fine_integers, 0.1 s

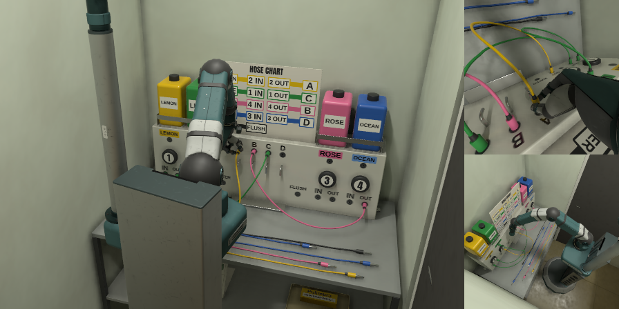R 686 196 253, 59 -40 -70, -26 73 -64, 2, tips 18 35 124, 17 59 126, 7 45 63. Base. Camera -816 -518 1072, 80 39 -45, 45 -90 1
68622,19595,25250,-6256,24267,-7883,155,1784,3543,12404,1652,5918,12575,659,4478,6274,0,0,0

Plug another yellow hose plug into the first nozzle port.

69523,19627,25343,-6237,24222,-7858,17,1784,6744,10804,2252,2518,10675,656,4486,6273,13,1,-6
